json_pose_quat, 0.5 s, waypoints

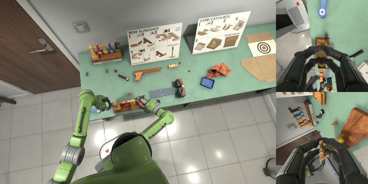R 345 -366 991, 84 39 -38, -47 18 -86, 0, tips 18 -6 146, 18 7 146, -18 14 146, -18 -14 146. L 409 -152 1002, -8 -24 -97, 95 -30 0, 0, tips 19 6 146, 18 -7 146, -18 -8 146, -18 5 146. Base. Camera 120 -241 2052, 25 -14 -96, -47 -88 0
{"right": {"position": [0.345, -0.366, 0.991], "rotation": [0.517, -0.604, 0.570, -0.208], "gripper": 0.000, "thumb": [0.018, -0.006, 0.146], "index": [0.018, 0.007, 0.146], "middle": [-0.018, 0.014, 0.146], "ring": [-0.018, -0.014, 0.146]}, "left": {"position": [0.409, -0.152, 1.002], "rotation": [0.075, 0.801, 0.585, -0.105], "gripper": 0.000, "thumb": [0.019, 0.006, 0.146], "index": [0.018, -0.007, 0.146], "middle": [-0.018, -0.008, 0.146], "ring": [-0.018, 0.005, 0.146]}, "base": [0.000, 0.000, 0.000]}

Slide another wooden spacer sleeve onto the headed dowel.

{"right": {"rotation": [0.518, -0.604, 0.569, -0.208], "gripper": 0.022, "thumb": [0.018, -0.021, 0.147], "index": [0.018, 0.021, 0.147], "middle": [-0.018, 0.020, 0.147], "ring": [-0.018, -0.020, 0.147]}, "left": {"thumb": [0.019, 0.003, 0.145], "index": [0.018, -0.004, 0.144], "middle": [-0.018, -0.005, 0.144], "ring": [-0.018, 0.001, 0.145]}}
